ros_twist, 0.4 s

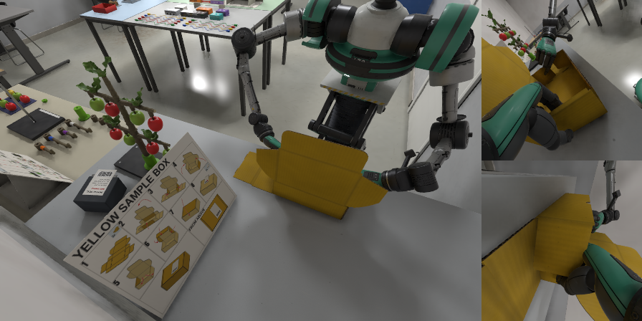R 547 -74 831, 80 30 -52, -31 95 8, 0, tips 13 45 123, 16 56 125, 7 45 63, -10 43 56, -22 42 51. L 468 161 832, 3 -19 -98, -16 97 -20, 19, tips 13 -16 123, 20 -49 122, 5 -49 121, -10 -44 56, -22 -41 51. Base. Camera 1005 168 1497, -49 -44 -75, -61 79 -6

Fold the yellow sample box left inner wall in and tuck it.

right_twist: {linear: {x: 0.000, y: 0.000, z: 0.000}, angular: {x: 0.00, y: 0.00, z: 0.00}}
right_gripper: {position: 0.000}
right_thumb: {thumb_x: 0.003, thumb_y: 0.000, thumb_z: -0.002}
right_index: {index_x: 0.000, index_y: 0.000, index_z: 0.000}
right_middle: {middle_x: 0.000, middle_y: 0.000, middle_z: 0.000}
right_ring: {ring_x: 0.000, ring_y: 0.000, ring_z: 0.000}
right_little: {little_x: 0.000, little_y: 0.000, little_z: 0.000}
left_twist: {linear: {x: -0.001, y: 0.002, z: -0.025}, angular: {x: -0.05, y: 0.00, z: 0.02}}
left_gripper: {position: 0.014}
left_thumb: {thumb_x: 0.000, thumb_y: 0.000, thumb_z: 0.000}
left_index: {index_x: 0.003, index_y: -0.003, index_z: 0.004}
left_middle: {middle_x: 0.000, middle_y: -0.007, middle_z: 0.005}
left_ring: {ring_x: 0.000, ring_y: 0.000, ring_z: 0.000}
left_little: {little_x: 0.000, little_y: 0.000, little_z: 0.000}
cmd_vel: {linear: {x: 0.000, y: 0.000}, angular: {z: 0.000}}
